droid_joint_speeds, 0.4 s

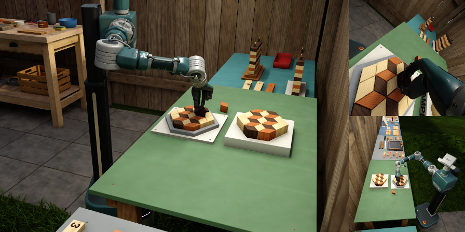R joints 63 92 -72 98 124 -66 -73, 412 -395 83, 1 -2 -100, 36 93 -1, 30, tips 15 24 124, 24 68 126, 6 69 125, -10 43 56, -22 42 51. Torso joints 680. Base. Camera 298 -1746 650, 1 91 -41, 100 0 1

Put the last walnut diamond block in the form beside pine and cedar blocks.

[-0.04, -0.01, -0.03, -0.02, 0.01, 0.05, -0.05, 0.84, 0.000, 0.000, 0.000, 0.000, 0.000, 0.000, 0.000, 0.000, 0.000, 0.000, 0.000, 0.000, 0.000, 0.000, 0.000, 0.000, 0.000, 0.000, 0.000]
